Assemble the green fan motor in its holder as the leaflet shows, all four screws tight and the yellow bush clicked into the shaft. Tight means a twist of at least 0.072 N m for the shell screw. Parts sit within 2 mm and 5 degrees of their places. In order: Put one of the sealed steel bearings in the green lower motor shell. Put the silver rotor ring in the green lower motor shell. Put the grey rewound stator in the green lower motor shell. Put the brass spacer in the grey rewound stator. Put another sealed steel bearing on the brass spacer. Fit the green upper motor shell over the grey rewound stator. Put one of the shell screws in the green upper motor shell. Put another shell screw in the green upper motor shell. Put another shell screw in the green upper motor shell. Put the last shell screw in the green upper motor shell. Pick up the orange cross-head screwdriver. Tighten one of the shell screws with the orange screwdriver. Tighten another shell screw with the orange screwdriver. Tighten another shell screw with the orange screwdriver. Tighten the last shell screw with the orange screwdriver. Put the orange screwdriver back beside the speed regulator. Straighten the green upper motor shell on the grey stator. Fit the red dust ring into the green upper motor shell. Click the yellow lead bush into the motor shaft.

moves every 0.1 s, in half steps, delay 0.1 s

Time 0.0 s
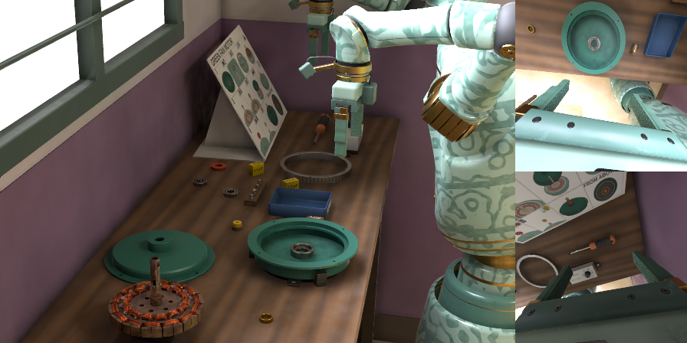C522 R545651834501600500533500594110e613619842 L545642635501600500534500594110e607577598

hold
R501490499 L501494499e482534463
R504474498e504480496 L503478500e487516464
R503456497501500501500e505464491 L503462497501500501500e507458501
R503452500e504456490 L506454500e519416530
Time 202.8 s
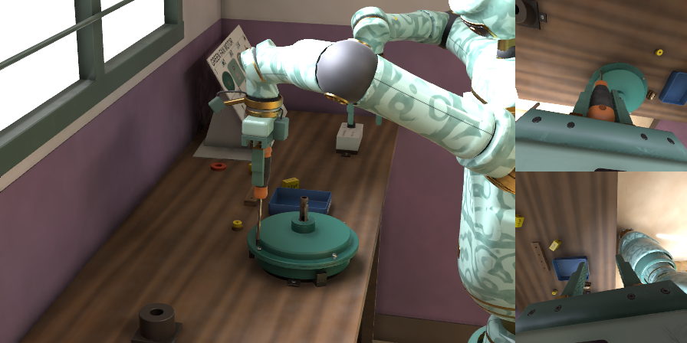C522 R563658713500600500600500497052e618612759 L504654618500600500516500599032e534583554

L498506496501392501500e499502501
L500510497501410501500e499504499
L501510499501440501500e496508499
hold
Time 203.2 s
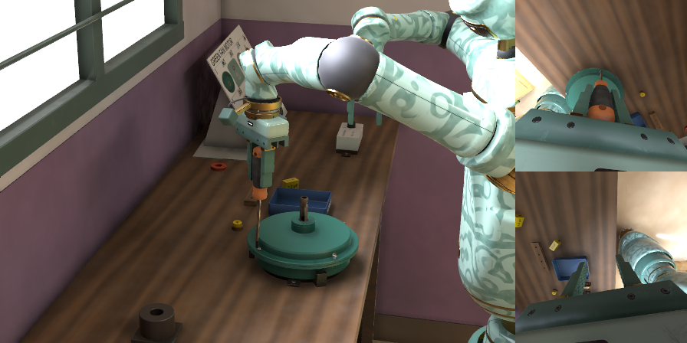C522 R563658713500600500600500497052e618613759 L504654617500600500441500581032e535583554

L500510500500528500500
L501502501500572497500
L503502503500602497500
L504502504500618497500
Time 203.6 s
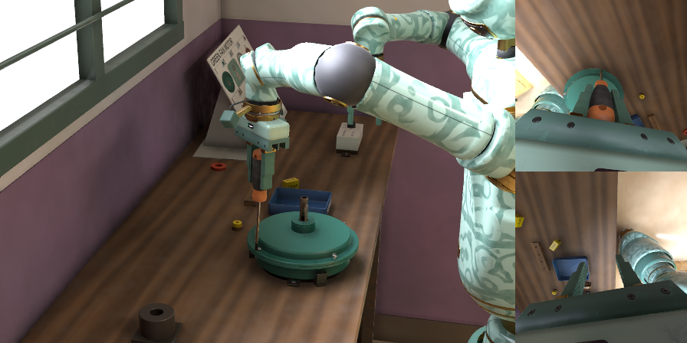C522 R563658713500600500600500497052e618612759 L504656617500600499452500588032e533586553

L506502502500624497500
L506502502501624496500
L506502502500624494500
L507502504500624494500
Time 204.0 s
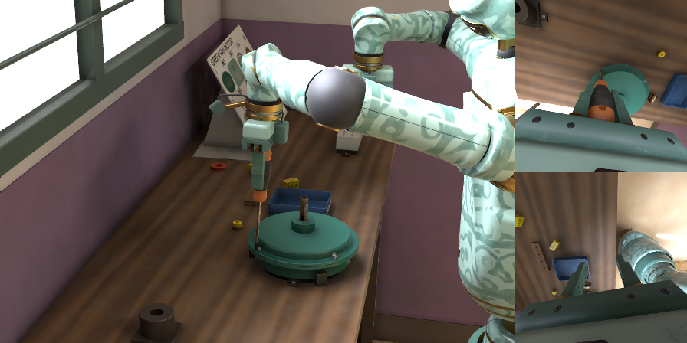C522 R563658713500600500600500497052e618612759 L504656617499600499536501593032e530594550

L509502502500624494500
L507502501500624494500
L508502500498626493500
L507502498498624493500
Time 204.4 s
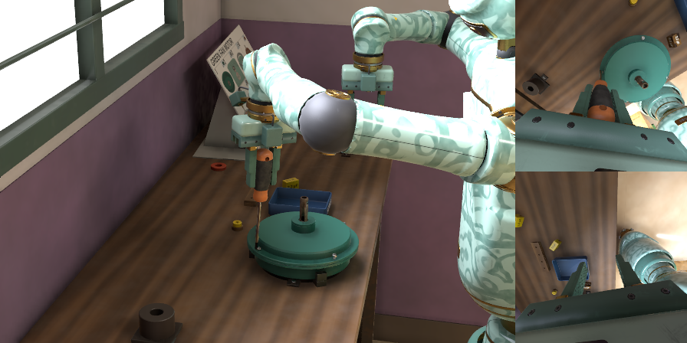C522 R563658713500600500600500497052e618612759 L504655617498600500596502529032e528603549

L507502498495624493500
L505502497495624493500
L504502496494626495500
L504502493496624496500
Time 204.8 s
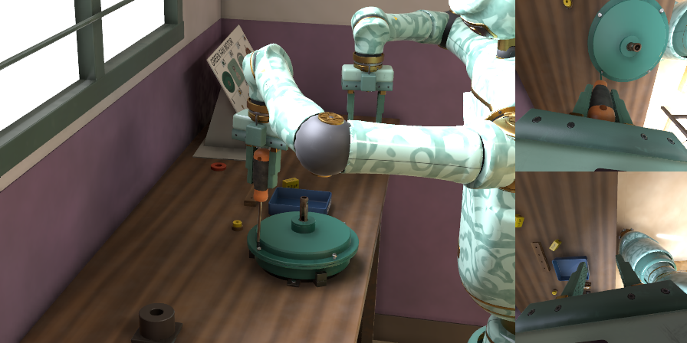C522 R563658713500600500600500497052e618612759 L505655617499600501583502444032e527612549

L501504493494624498500
L500502494494626498500
L498504496494624498500
L498504496494624500500e499522510
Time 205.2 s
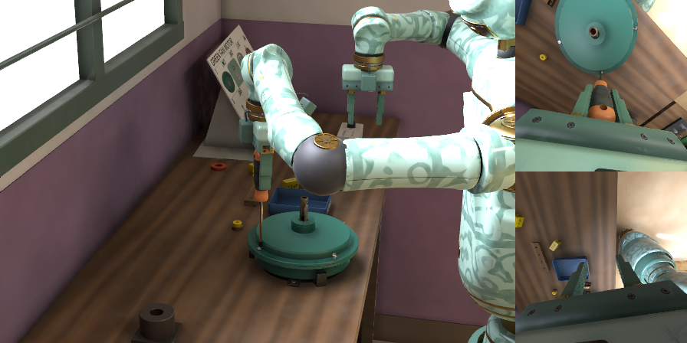C522 R563658713500600500600500497052e618612759 L505655617500600502507502400032e526620550

L498504496494626500500e499506504
L496504496494626500500e499500504
L494504498494624500500e499500504
L496504499496616499500e500498503
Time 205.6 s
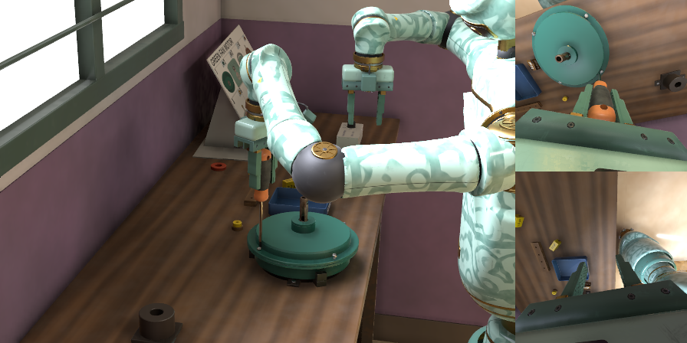C522 R563658713500600500600500497052e618613759 L504655616500600501427501432032e526623551

L499504499497576500500
hold
L500504497499506501500
hold
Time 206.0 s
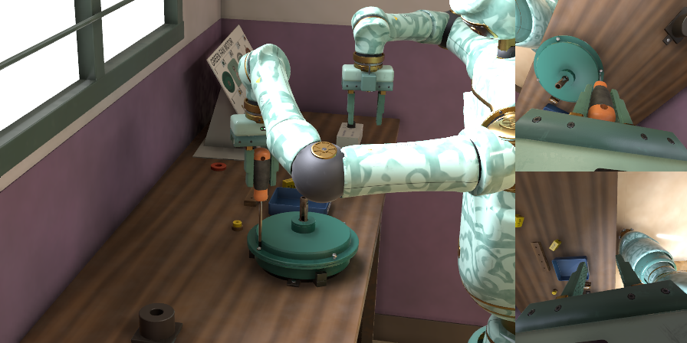C522 R563658713500600500600500497052e618612759 L504655617500600501402500480032e526623551

L500502497497494500500
L501496496499452501500
L502490494499406501500
L502490494501382501500
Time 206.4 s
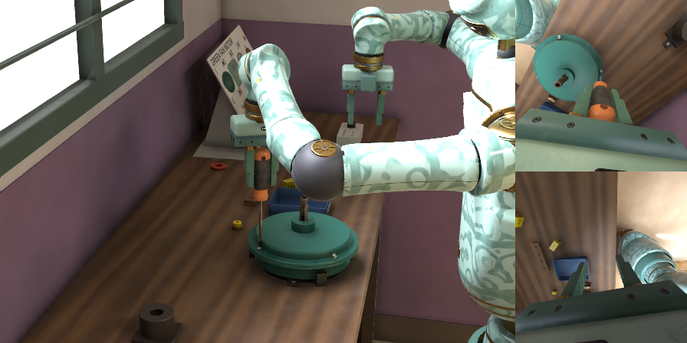C522 R563658713500600500600500497052e618612759 L504655616500600500405500468032e526621551

L502494494500376503500
L503496497500376503500
L503496497499378501500
L503498497499378501500
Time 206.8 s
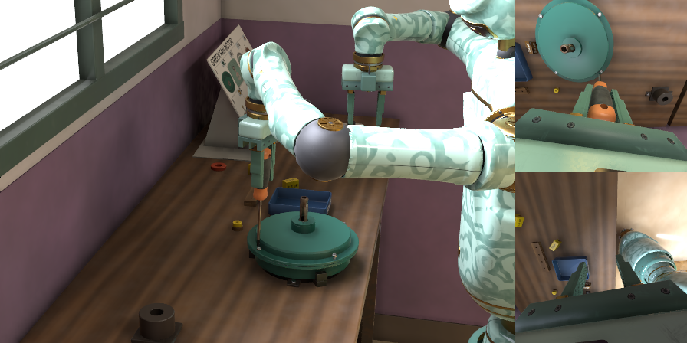C522 R563658713500600500600500497052e618612759 L505654616500600501465501406032e527611548

L504498501501378501500
L503498503501378501500
L503498503501376501500
L501498501501376501500
